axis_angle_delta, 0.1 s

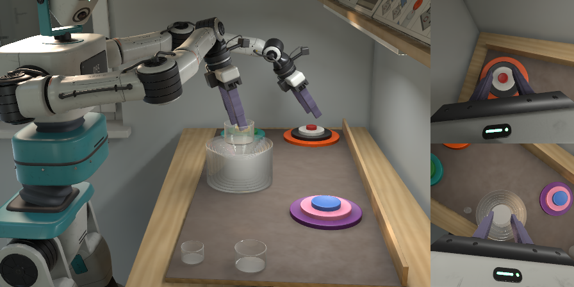R 499 88 183, 27 13 -96, 42 -91 0, 50. L 723 482 107, 52 21 -83, 38 -92 0, 56. Base. Camera 597 -1339 603, -11 94 -32, 99 11 -2

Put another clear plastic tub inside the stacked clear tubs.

right position: 0.0 0.0 -3.9; rotation: -0.58 0.81 -0.10 0.1; gripper: 5.2
left position: 0.0 0.0 0.0
base: 0.0 0.0 0.0
